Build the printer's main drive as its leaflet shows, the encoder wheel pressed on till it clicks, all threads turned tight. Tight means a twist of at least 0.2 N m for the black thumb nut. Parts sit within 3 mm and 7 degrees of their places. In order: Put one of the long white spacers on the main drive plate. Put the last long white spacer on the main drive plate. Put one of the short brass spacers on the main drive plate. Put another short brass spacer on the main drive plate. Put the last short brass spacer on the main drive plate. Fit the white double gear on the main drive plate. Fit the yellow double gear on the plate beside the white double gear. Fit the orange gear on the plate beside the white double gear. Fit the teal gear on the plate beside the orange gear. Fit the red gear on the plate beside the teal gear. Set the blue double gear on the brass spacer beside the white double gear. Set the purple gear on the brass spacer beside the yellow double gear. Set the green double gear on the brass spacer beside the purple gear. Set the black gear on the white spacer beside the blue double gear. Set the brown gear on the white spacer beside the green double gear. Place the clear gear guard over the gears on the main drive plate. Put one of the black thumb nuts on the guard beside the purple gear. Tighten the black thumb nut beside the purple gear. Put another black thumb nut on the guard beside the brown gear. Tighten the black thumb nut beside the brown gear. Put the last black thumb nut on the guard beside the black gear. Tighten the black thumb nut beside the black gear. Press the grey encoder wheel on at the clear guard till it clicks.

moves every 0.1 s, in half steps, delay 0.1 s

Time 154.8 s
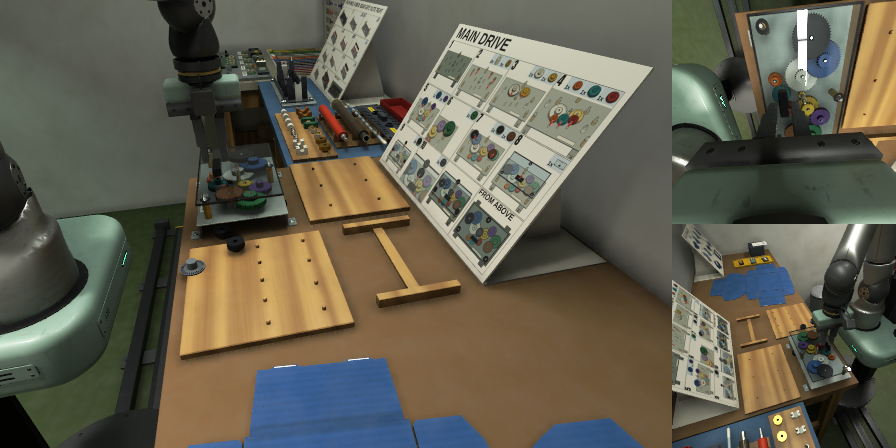C533 R449571412500600500597500524020e405463349

R499470498
R500486500
hold
hold
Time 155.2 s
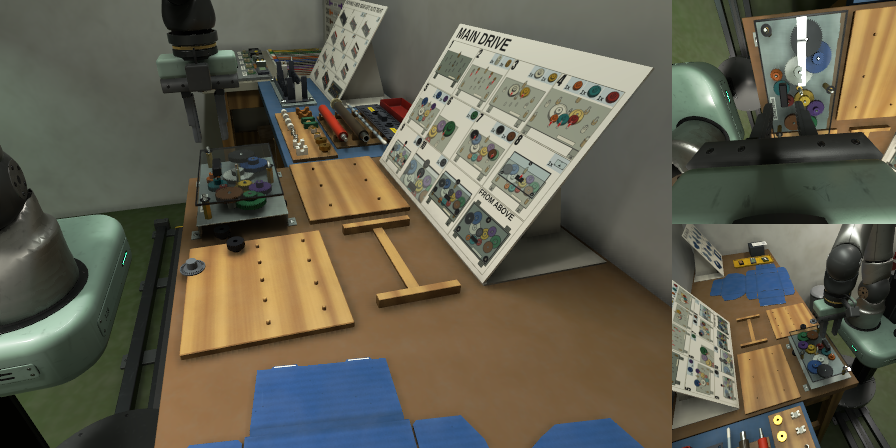C533 R449564412500600501597499524031e407464342

R500500500
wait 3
R500498500500502500500
R503496501501506502500
R507492501503508505500e511504495
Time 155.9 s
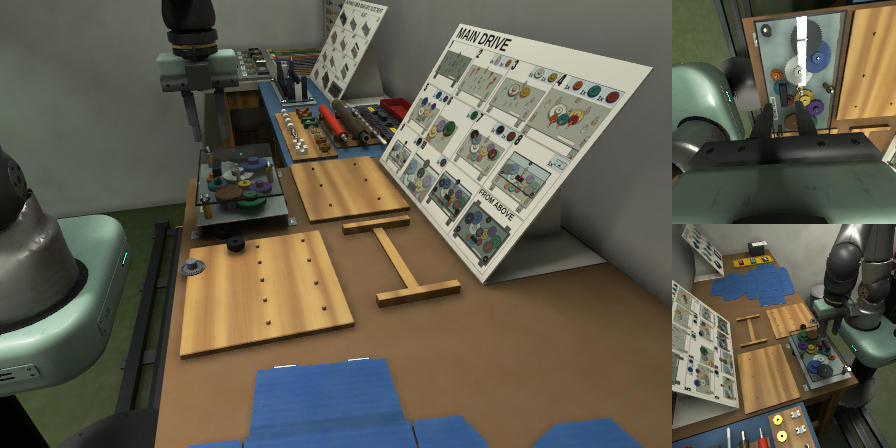C533 R449563412500600501597500523031e407464342

R512486501503512507500e519506489
R516482501502518510500e525508486
R518480500503522512500e529508486
R522480499502526514500e534510484
